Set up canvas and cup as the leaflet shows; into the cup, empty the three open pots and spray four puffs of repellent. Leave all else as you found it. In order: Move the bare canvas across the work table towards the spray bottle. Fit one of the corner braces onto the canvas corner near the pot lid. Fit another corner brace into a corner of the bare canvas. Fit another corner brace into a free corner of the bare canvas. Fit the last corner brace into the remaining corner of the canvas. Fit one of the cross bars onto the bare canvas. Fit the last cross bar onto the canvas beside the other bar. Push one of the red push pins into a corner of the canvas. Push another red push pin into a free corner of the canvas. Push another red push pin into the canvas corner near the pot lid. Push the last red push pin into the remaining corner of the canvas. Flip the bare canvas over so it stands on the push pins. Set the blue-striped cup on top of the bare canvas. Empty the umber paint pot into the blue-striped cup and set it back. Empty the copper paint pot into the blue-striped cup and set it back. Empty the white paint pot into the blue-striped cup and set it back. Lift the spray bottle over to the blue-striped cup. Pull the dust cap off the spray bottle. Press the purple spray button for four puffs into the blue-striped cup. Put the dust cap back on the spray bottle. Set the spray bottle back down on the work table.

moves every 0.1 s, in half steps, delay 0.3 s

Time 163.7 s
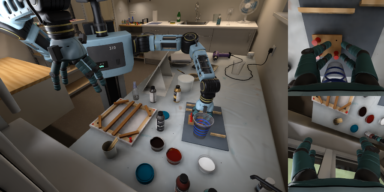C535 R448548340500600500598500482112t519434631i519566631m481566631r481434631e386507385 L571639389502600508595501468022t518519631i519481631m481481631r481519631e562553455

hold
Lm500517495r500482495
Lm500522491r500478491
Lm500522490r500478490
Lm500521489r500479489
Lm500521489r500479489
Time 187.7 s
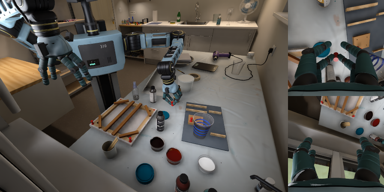C535 R434548350500600500598500482112t519434631i519566631m481566631r481434631e372507394 L533623412525597501582479447021t518519631i519481631m481490629r481510629e550553480

L423532525515522527500
L440526519511518523500
L457520514508512517500
L474510508
L489504506
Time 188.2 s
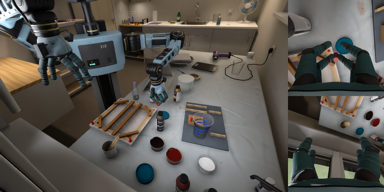C535 R434548350500600500598500482112t519434631i519566631m481566631r481434631e372507393 L515629420512599503573493432021t518519631i519481631m481490629r481510629e550554480

hold
L497500503
hold
hold
hold
L499512501
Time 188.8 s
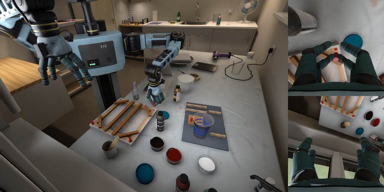C535 R434548350500600500598500482112t519434631i519566631m481566631r481434631e372507393 L511632421506600505571499429021t518519631i519481631m481490629r481510629e550554478

L499524501500502503500
L500530503
L500526500
L499518501
L499514501
L499512501
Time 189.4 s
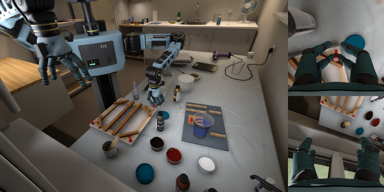C535 R434548350500600500598500482112t519434631i519566631m481566631r481434631e372507393 L511635421505600506570500429021t518519631i519481631m481490629r481510629e549555478

L499510501
L499508501
L499504501
hold
R499500501
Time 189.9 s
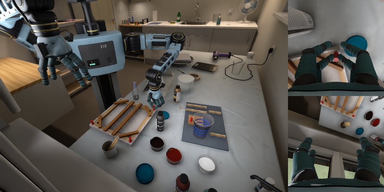C535 R434548350500600500598500482112t519434631i519566631m481566631r481434631e372507393 L511638421505600505570500429021t518519631i519481631m481490629r481510629e549556477

hold
hold
L499506501
L499512501
L499518501
L499522501
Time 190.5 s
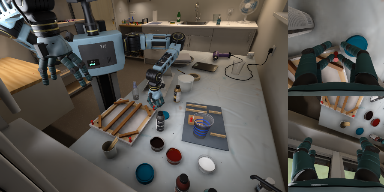C535 R434548350500600500598500482112t519434631i519566631m481566631r481434631e372507393 L511638421505600505570500429021t518519631i519481631m481490629r481510629e549556477

L500524503
L500526503
L500524503
L500520503
hold
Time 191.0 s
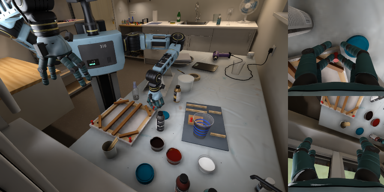C535 R433548350500600499598500482112t519434631i519566631m481566631r481434631e372507393 L511640421505600505570500429021t518519631i519481631m481490628r481510628e549557476

hold
L500506503
L500496503
L500488503
L499482501
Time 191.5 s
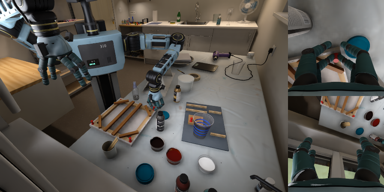C535 R434548350500600499598500482112t519434631i519566631m481566631r481434631e372507393 L511641421504600504570500429021t518519631i519481631m481490627r481510627e549557476

hold
hold
hold
L499496501
hold
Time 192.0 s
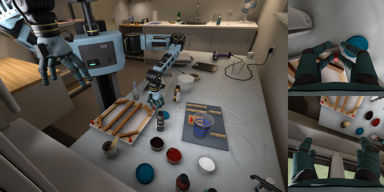C535 R434548350500600500598500482112t519434631i519566631m481566631r481434631e372507393 L511639421505600505570500429021t518519631i519481631m481490628r481510628e549557477

hold
Lm500488499r500512499
Lm500491497r500509497
Lm500491497r500509497
Lm500488499r500512499
Lm500493503r500507503
Lm500497504r500503504
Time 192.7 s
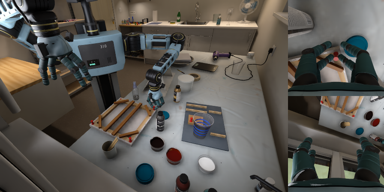C535 R434548350500600500598500482112t519434631i519566631m481566631r481434631e372507393 L511639421505600506570500429021t518519631i519481631m481485627r481515627e549557477

Lm500501504r500499504
hold
Lm500501502
hold
hold
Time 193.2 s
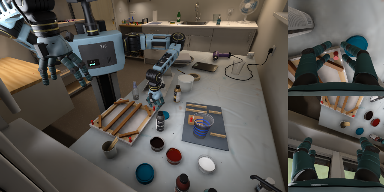C535 R434548350500600500598500482112t519434631i519566631m481566631r481434631e372507393 L511639421505600505570500429021t518519631i519481631m481476629r481524629e549557477

L499478501t500499499i500502499m500501500r500499500
L500454500t500501500i500499500m500504500r500496501
L510424493499496499500
Re501504499 L526412486500492500500i500499500e501472518
L554422470501480499500r500499500
L581444454501470499500
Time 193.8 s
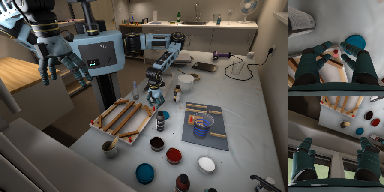C535 R434548350500600500598500482112t519434631i519566631m481566631r481434631e372507393 L511634421505600505570500429020t518519631i519482631m481479631r481521631e549556478

L601468443501466499500
L610484438500468500500
L611492436500472500500
L613498435500474497500
L613504435500474497500
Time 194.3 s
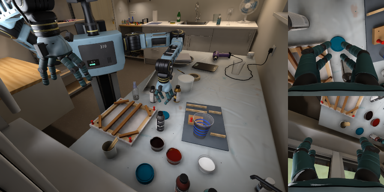C535 R434548350500600500598500482112t519434631i519566631m481566631r481434631e372508393 L525622413504600507581500441022t518519631i519481631m481481631r481519631e550552480

L610512438499474496500
L597526445499476496500e488504439
L581534454499478496500e487504440
L560536467500484497500
L541528476500488497500
